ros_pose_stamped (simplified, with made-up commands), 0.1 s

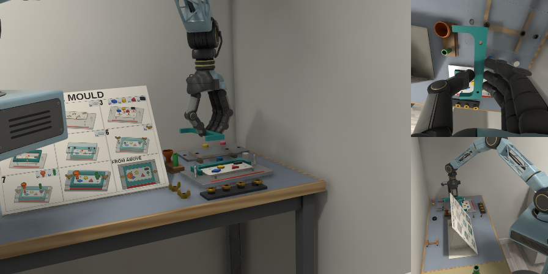R 873 -67 923, 0 -1 -100, 80 -60 0, 17, tips 0 -22 175, 30 18 178, 0 18 178, -30 18 178. Camera -428 -617 1198, 90 39 -21, 39 -92 -5
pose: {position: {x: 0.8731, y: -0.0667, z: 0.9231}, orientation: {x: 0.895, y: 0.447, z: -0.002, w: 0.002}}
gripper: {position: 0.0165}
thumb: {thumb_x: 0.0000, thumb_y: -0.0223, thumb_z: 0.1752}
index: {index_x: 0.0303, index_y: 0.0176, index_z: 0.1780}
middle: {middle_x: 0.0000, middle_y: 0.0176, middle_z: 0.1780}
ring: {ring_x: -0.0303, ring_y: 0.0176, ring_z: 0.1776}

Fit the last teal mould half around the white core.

pose: {position: {x: 0.8556, y: -0.0923, z: 0.9207}, orientation: {x: 0.951, y: 0.310, z: -0.002, w: 0.002}}
gripper: {position: 0.0019}
thumb: {thumb_x: 0.0000, thumb_y: -0.0040, thumb_z: 0.1677}
index: {index_x: 0.0303, index_y: 0.0081, index_z: 0.1744}
middle: {middle_x: 0.0000, middle_y: 0.0080, middle_z: 0.1747}
ring: {ring_x: -0.0303, ring_y: 0.0091, ring_z: 0.1743}
